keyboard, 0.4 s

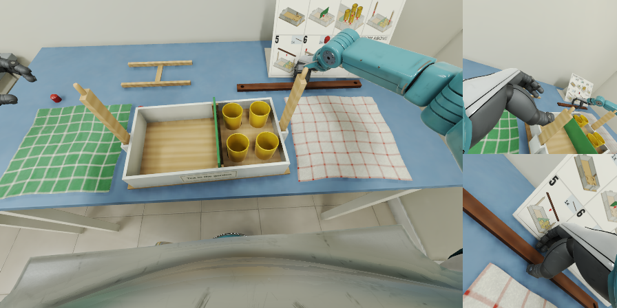R 253 475 556, 0 100 0, -5 0 100, 42, tips 15 18 124, 21 75 125, 4 76 125. L -392 230 266, 94 31 10, 11 1 -99, 50, tips 15 -14 125, 21 -79 126, 4 -79 126. Base. Camera 491, 0 88 47, 100 0 0

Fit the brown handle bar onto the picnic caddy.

R> f1 s1 x8 thumb 0 5 0 index 0 -5 0 middle 0 -5 0
